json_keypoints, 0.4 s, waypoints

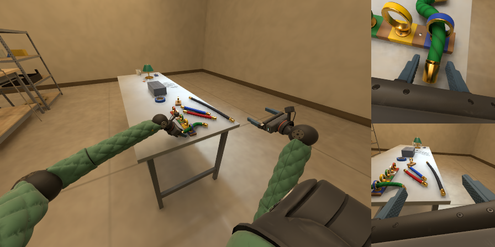R 437 -680 214, 98 -16 -7, -13 -94 30, 110. L 714 -366 25, 6 -71 -70, -100 1 -10, 52. Camera 136 -50 544, 72 -42 -56, -50 -86 0
{"right": {"points": [319.0, -660.8, 222.4, 445.6, -618.5, 194.0, 428.7, -741.2, 233.5]}, "left": {"points": [706.8, -280.2, 108.6, 677.8, -365.4, 21.4, 749.9, -366.2, 28.3]}}

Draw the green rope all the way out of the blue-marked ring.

{"right": {"points": [318.9, -660.8, 222.3, 445.5, -618.5, 194.0, 428.6, -741.2, 233.5]}, "left": {"points": [707.3, -279.9, 109.1, 704.1, -365.3, 24.3, 724.3, -365.6, 26.2]}}
